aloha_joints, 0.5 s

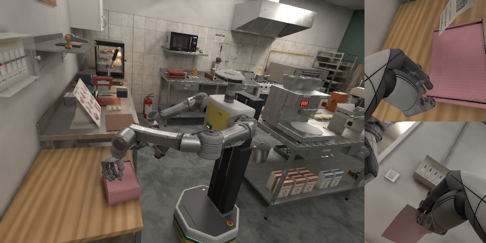R joints 57 32 -82 101 -46 -88 103, 695 -21 194, 93 -3 -36, 36 -1 93, 0, tips 18 44 133, 25 55 136, 7 57 135, -11 53 130. L joints 87 44 -79 69 102 -64 -14, 780 167 158, -15 20 -97, -56 79 25, 14, tips 16 -35 134, 25 -65 135, 7 -66 136, -11 -66 132. Torso joints 647. Base. Camera 903 898 785, -46 -79 -40, -88 45 13
[1.524, 0.763, -1.376, 1.207, 1.782, -1.125, -0.236, 0.13, 0.016, -0.035, 0.134, 0.025, -0.065, 0.135, 0.007, -0.066, 0.136, -0.011, -0.066, 0.132, 1.000, 0.555, -1.428, 1.764, -0.805, -1.539, 1.796, 0.00, 0.018, 0.044, 0.133, 0.025, 0.055, 0.136, 0.007, 0.057, 0.135, -0.011, 0.053, 0.130, 0.647, 0.000, 0.000, 0.000]

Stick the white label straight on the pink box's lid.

[1.525, 0.764, -1.376, 1.210, 1.781, -1.125, -0.234, 0.13, 0.016, -0.036, 0.135, 0.024, -0.066, 0.135, 0.007, -0.066, 0.136, -0.011, -0.066, 0.132, 1.023, 0.360, -1.498, 1.426, -0.991, -1.570, 1.951, 0.00, 0.015, 0.056, 0.128, 0.023, 0.048, 0.133, 0.006, 0.052, 0.133, -0.011, 0.053, 0.130, 0.647, 0.000, 0.000, 0.000]
